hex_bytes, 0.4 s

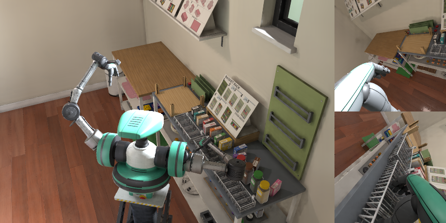R 212 1510 1550, 32 94 13, -38 0 92, 70, tips 15 4 124, 21 89 126, 4 90 125, -12 90 122, -27 92 108. L -369 966 1642, 0 100 0, -23 0 -97, 96, tips 15 12 123, 21 -106 124, 4 -106 125, -13 -107 122, -28 -104 102. Base. Camera 1543, -2 60 80, 100 4 0

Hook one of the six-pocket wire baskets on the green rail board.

8047FE8038008008005FD7FF84A8028007C08028007C17FF8017BD8007FC7A480A800800800800800800000800800800800800800800800800800800800800800800800800800
